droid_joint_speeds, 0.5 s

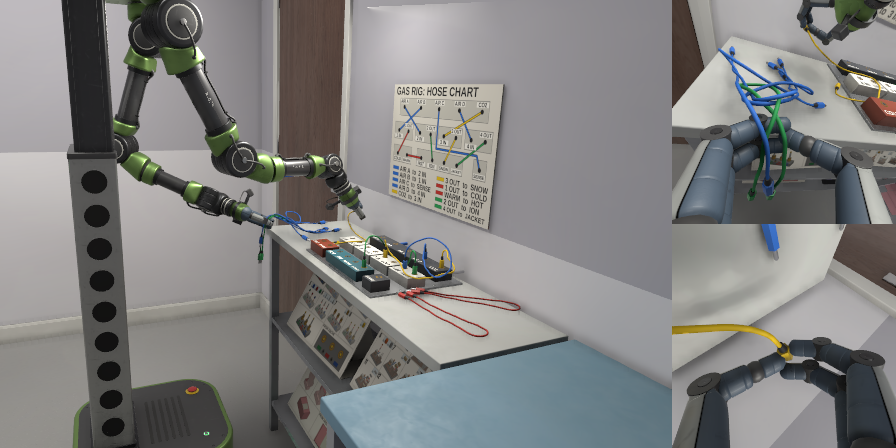R joints -16 21 68 -18 -57 -49, 725 -23 938, 64 52 -56, -13 79 60, 0, tips 0 -7 128, 12 13 131, -12 2 127. L joints -26 -26 94 114 -26 -6, 427 39 890, 90 -17 -40, -10 -98 19, 0, tips 0 4 129, 12 -2 131, -12 -3 130. Torso joints 744. Base. Camera -108 -1627 1334, 41 88 -24, 91 -41 3

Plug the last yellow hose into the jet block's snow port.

[0.10, -0.13, 0.32, 0.26, -0.31, 0.74, 1.00, 0.000, -0.002, 0.002, 0.000, -0.003, -0.002, 0.000, 0.000, 0.000, 0.00, 0.00, 0.00, 0.00, 0.00, 0.00, 1.00, 0.000, 0.000, 0.000, 0.000, 0.000, 0.000, 0.000, 0.000, 0.000, 0.000, 0.000, 0.000, 0.000]
